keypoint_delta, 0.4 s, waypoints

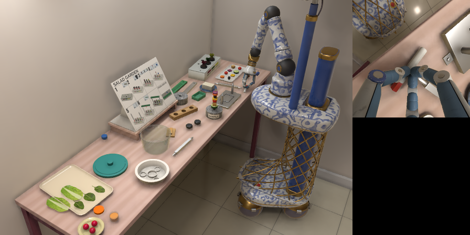R 490 1188 2218, -21 94 -28, -97 -17 16, 2, tips 0 -11 145, 7 3 144, -6 6 145. Base. Camera 2074, 0 55 84, 100 0 0

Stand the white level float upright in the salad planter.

R501475510511497482492498496t500491502i509506502m491502501 B500500500
